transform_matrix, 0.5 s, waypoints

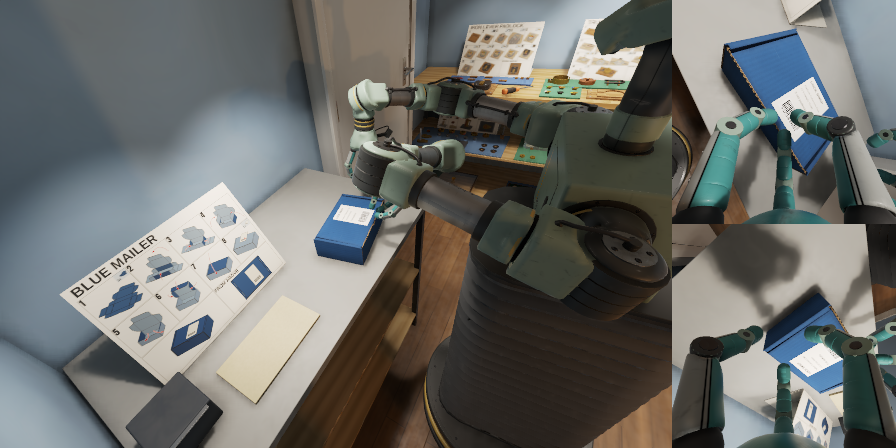R 578 -180 149, 4 9 -99, -42 90 6, 55, tips 0 -36 147, 30 17 147, -31 18 147. L 482 -51 117, 68 32 -66, 68 4 73, 19, tips 0 17 147, 15 -9 147, -17 -9 147. Base. Camera 202 595 677, 43 -63 -65, -88 -46 -13
right matrix: -0.905 -0.424 0.044 0.578 -0.419 0.904 0.090 -0.180 -0.078 0.063 -0.995 0.149; gripper: 0.055; thumb: 0.000 -0.036 0.147; index: 0.030 0.017 0.147; middle: -0.031 0.018 0.147
left matrix: -0.260 0.684 0.682 0.482 0.946 0.041 0.320 -0.051 0.191 0.728 -0.658 0.117; gripper: 0.019; thumb: 0.000 0.017 0.147; index: 0.015 -0.009 0.147; middle: -0.017 -0.009 0.147
base: 0.000 0.000 0.000

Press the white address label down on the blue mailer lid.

right matrix: -0.839 -0.543 0.028 0.575 -0.543 0.840 0.003 -0.109 -0.025 -0.013 -1.000 0.134; middle: -0.031 0.017 0.146
left matrix: -0.183 0.773 0.608 0.477 0.983 0.132 0.129 0.070 0.019 0.621 -0.784 0.160; gripper: 0.018; index: 0.016 -0.009 0.147; middle: -0.015 -0.009 0.147
